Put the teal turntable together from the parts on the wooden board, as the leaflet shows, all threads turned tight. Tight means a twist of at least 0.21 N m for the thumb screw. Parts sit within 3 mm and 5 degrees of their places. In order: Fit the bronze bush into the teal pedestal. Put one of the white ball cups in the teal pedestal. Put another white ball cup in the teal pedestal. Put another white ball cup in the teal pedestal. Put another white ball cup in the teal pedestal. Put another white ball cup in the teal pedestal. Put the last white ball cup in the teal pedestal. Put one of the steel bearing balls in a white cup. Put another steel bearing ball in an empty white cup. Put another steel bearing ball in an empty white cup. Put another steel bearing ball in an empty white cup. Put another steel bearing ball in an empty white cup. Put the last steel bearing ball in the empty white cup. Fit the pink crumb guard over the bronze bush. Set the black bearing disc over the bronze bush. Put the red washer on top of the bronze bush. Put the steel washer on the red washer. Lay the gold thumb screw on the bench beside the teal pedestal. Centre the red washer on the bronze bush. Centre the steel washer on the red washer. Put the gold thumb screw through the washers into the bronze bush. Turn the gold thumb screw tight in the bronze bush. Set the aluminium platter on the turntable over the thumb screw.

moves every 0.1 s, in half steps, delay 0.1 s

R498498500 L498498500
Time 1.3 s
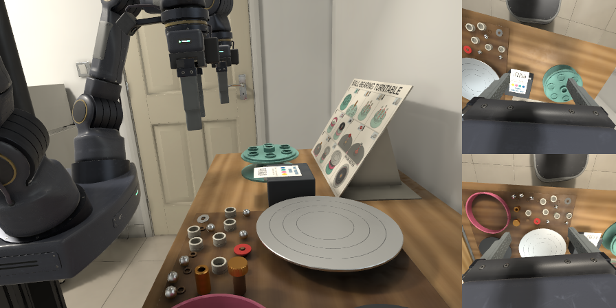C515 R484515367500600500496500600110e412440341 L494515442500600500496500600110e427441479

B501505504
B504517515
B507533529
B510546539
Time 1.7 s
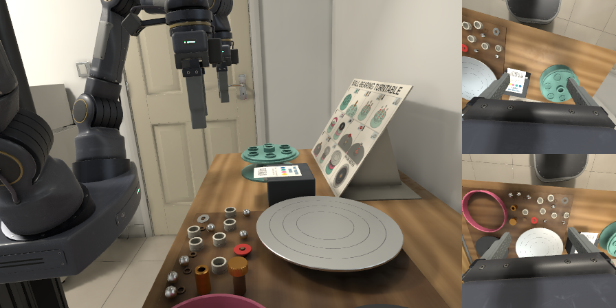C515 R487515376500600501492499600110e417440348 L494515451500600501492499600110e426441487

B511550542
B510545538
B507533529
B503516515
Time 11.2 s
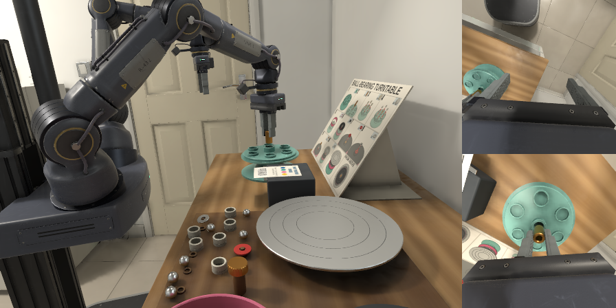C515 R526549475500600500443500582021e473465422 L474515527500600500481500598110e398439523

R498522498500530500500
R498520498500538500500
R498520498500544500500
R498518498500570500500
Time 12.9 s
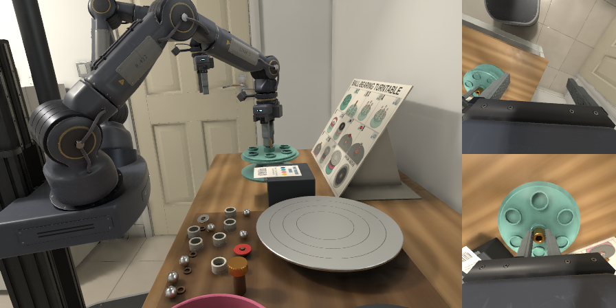C515 R526556474500600500549500587036e469466430 L474515527500600500481500598110e398440523

R498494498
R498478498
R496462494500498500504
R484450470500494500500
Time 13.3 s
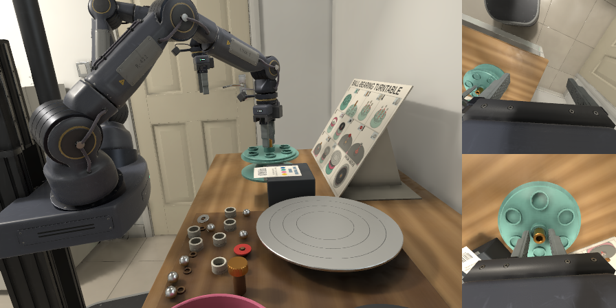C515 R526555474500600500549500587036e469465430 L474515527500600500481500598110e398439523

R473452440500488500500
R461472411500482500500
R453498395500476500500
R449516391500474500500
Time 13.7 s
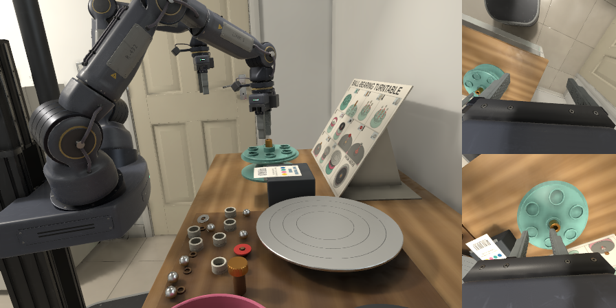C515 R521547464500600500542500591040e464456420 L474515527500600500481500598110e398439523

R447520387500474500500
R449520391500474502500
R449518389500474502500
R449520389500472500500
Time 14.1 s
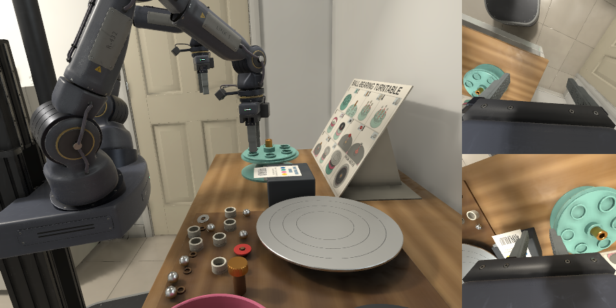C515 R511551442500600500525500597040e458448404 L474515527500600500481500598110e398439523

R449520389500474500500
R449524391498474500500
R451532395498474500500
R453548401498476500500
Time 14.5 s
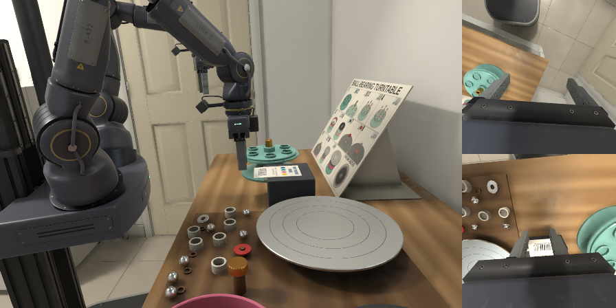C515 R502555420500600500506499600040e451444390 L474515527500600500481500598110e398439523

R461558415500480500500
R473554442500488502500
R484540468
R492522488
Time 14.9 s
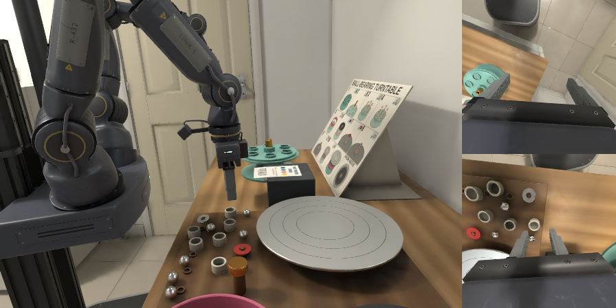C515 R494566403500600501491499600040e450445383 L474515527500600500481500598110e398439523

hold
hold
hold
hold
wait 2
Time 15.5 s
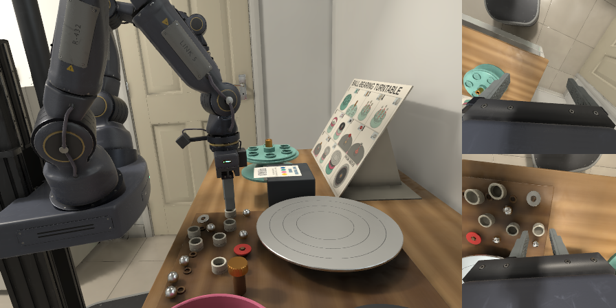C515 R493569401500600500492500600040e452446383 L474515527500600500481500598110e398439523

R500500502
hold
R500498500500498498500
hold
R498500500500500500500
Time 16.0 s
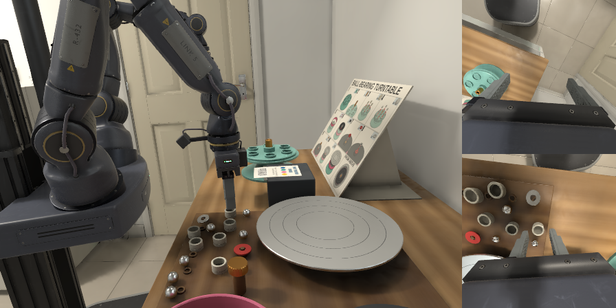C515 R493569401500600500491500600040e452446383 L474515527500600500481500598110e398439523

R496510500
R496520498
R496526496
R498524496
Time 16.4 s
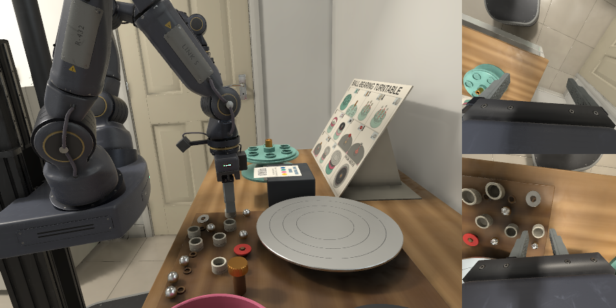C515 R493572401500600500491500600040e454446384 L474515527500600500481500598110e398439523

R498514498
R498506500
hold
R498498500500500500460
hold
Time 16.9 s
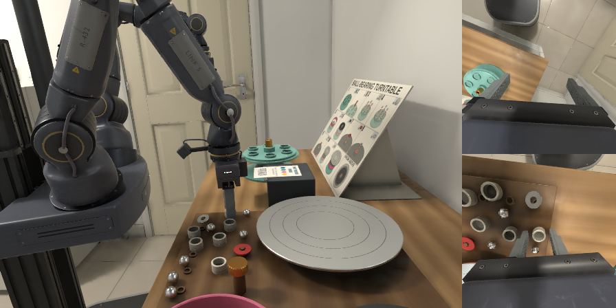C515 R493574401500600500491500600040e457448385 L474515527500600500481500598110e398439523

hold
hold
hold
hold
R498496500
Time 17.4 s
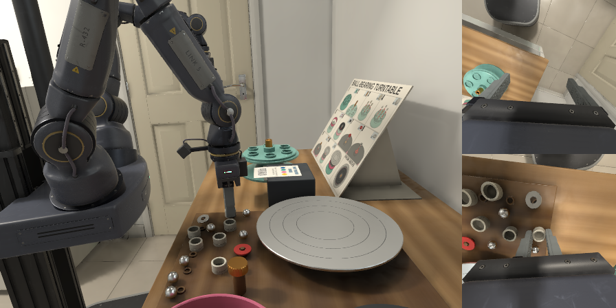C515 R493574401500600500491500600025e457448385 L474515527500600500481500598110e398439523

R500484500
R502468506
R512444520
R519426538
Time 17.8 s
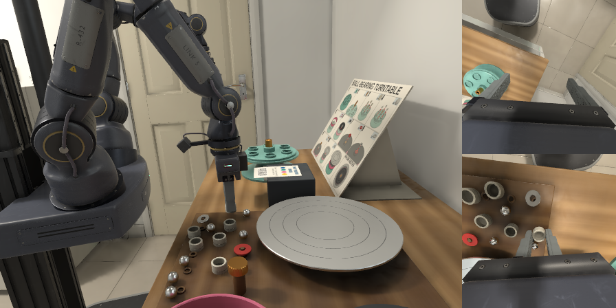C515 R493570402500600500491500600025e454447384 L474515527500600500481500598110e398439523

R531420556
R539428571
R547444583
R549462589
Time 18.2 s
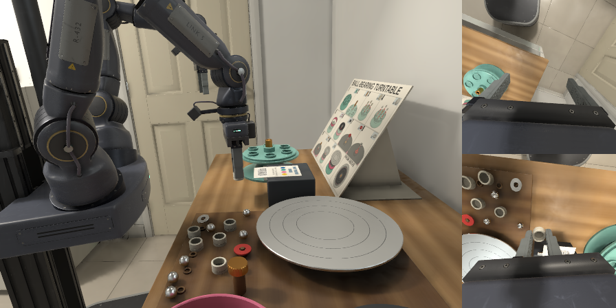C515 R500555414500600500491500600025e449444385 L474515527500600500481500598110e398439523

R553472595
R553480593
R553482593
R553482593
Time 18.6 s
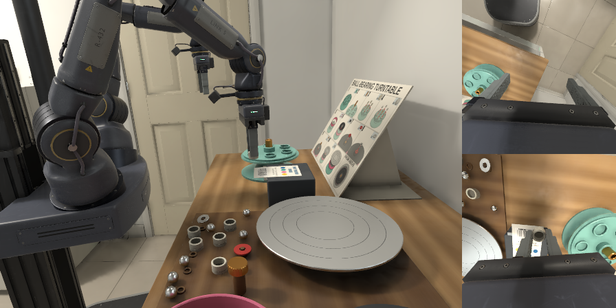C515 R513549435499600500491500600025e458448399 L474515527500600500481500598110e398439523

R553480593
R553480593
R555482595
R553488593
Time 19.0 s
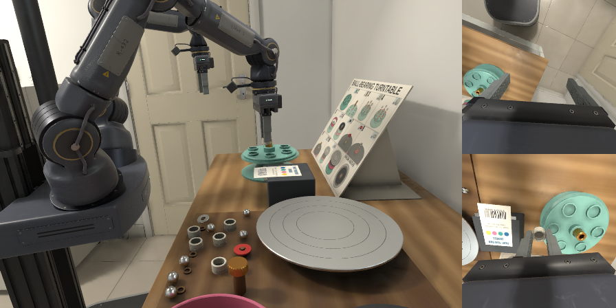C515 R522546452499600500491500600025e464453408 L474515527500600500481500598110e398439523

R555496597
R555508595
R551522587
R545532575
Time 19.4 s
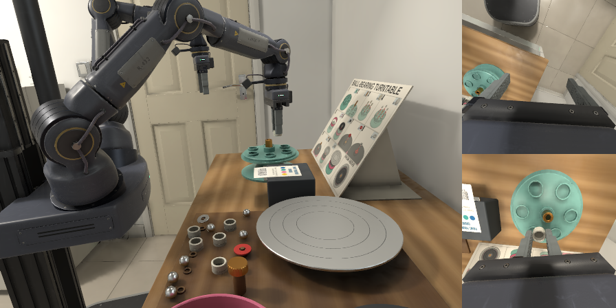C515 R534546472499600499491500600025e473466424 L474515528500600500481500598110e398439523

R529536548
R514534522
R504518504
hold
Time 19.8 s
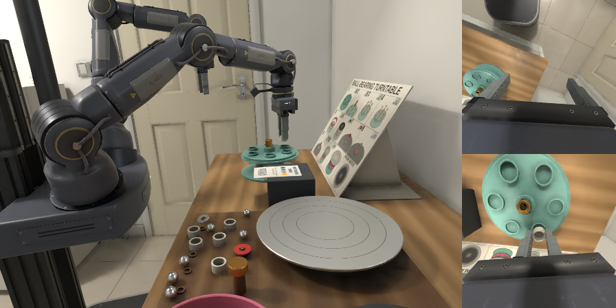C515 R539553481499600500491500600025e478480433 L474515528500600500481500598110e398439523

R500498498
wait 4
R496498496
hold
hold
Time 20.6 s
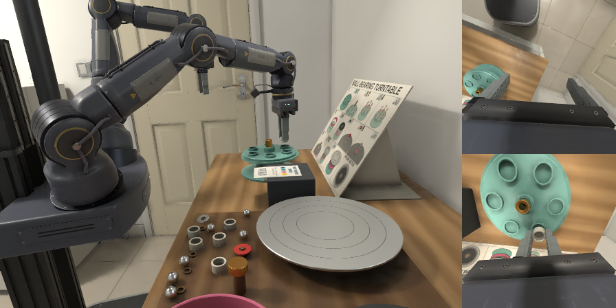C515 R539554481500600500491500600025e478480433 L474515528500600500481500598110e398439523

R498498498
hold
R500504498
R502516498
R502524498
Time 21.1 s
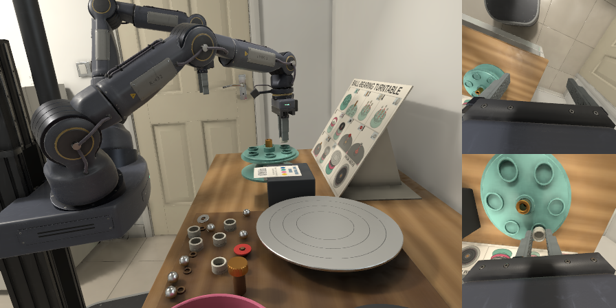C515 R539554481500600500491500600025e478480433 L474515527500600500481500598110e398439523

R500526498
R498520498500500498515
hold
R498502498
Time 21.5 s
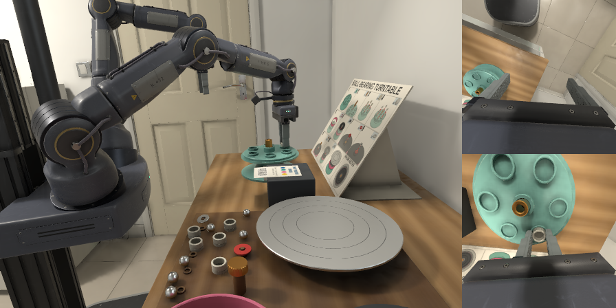C515 R539559481500600500491500600025e479481434 L474515527500600500481500598110e398439523

hold
hold
hold
R498488498
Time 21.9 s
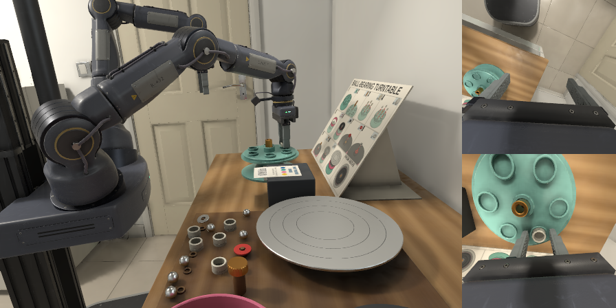C515 R539559481500600500491500600040e479482434 L474515528500600500481500598110e398439523

R498470498
R492452484
R479442458
R463446428
